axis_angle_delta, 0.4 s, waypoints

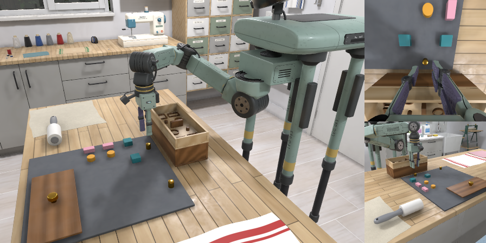R 631 -54 95, -1 0 -100, 0 -100 0, 32. Base. Camera 871 841 585, -35 -82 -45, -92 39 0

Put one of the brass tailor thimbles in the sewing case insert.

position: 0.0 0.0 -6.1; rotation: 0.01 -0.98 -0.17 0.3
base: 0.0 0.0 0.0
